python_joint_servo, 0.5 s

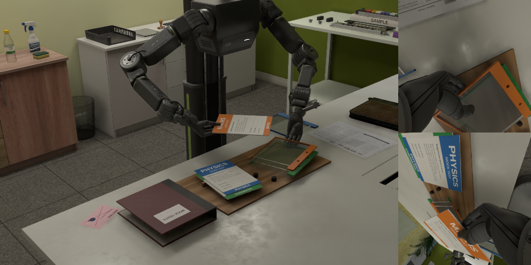R joints -40 56 18 100 -48 44 -92, 402 -379 149, 69 69 21, 15 15 -98, 0, tips 13 34 104, 18 44 104, 3 44 105, -10 42 101, -23 40 91. L joints 51 10 -80 67 -119 42 -18, 547 -118 50, 32 -90 -30, 4 -30 95, 24, tips 12 -21 104, 18 -58 105, 4 -57 105, -10 -58 102, -23 -60 92. Torso joints 753. Base. Camera 1725 -1573 920, -70 58 -41, 65 76 -3
right.servo_j([-0.691, 0.977, 0.317, 1.737, -0.834, 0.766, -1.612])
right.gripper.move(0.000)
right.move_thumb(0.013, 0.034, 0.104)
right.move_index(0.018, 0.044, 0.104)
right.move_middle(0.003, 0.044, 0.105)
right.move_ring(-0.010, 0.042, 0.101)
right.move_little(-0.023, 0.040, 0.091)
left.servo_j([0.892, 0.172, -1.396, 1.175, -2.082, 0.742, -0.320])
left.gripper.move(0.024)
left.move_thumb(0.012, -0.021, 0.104)
left.move_index(0.018, -0.058, 0.105)
left.move_middle(0.004, -0.057, 0.105)
left.move_ring(-0.010, -0.058, 0.102)
left.move_little(-0.023, -0.060, 0.092)
torso.move(0.753)
base.move(0.000, 0.000, 0.000)

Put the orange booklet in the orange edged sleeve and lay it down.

right.servo_j([-0.689, 0.975, 0.317, 1.736, -0.832, 0.769, -1.614])
right.move_thumb(0.014, 0.072, 0.078)
right.move_index(0.015, 0.017, 0.086)
right.move_middle(0.004, 0.039, 0.103)
right.move_ring(-0.009, 0.037, 0.099)
right.move_little(-0.022, 0.040, 0.091)
left.servo_j([0.837, 0.202, -1.342, 1.165, -1.955, 0.629, -0.440])
left.gripper.move(0.023)
left.move_thumb(0.012, -0.022, 0.104)
left.move_index(0.018, -0.057, 0.105)
left.move_ring(-0.010, -0.057, 0.102)
left.move_little(-0.023, -0.059, 0.092)
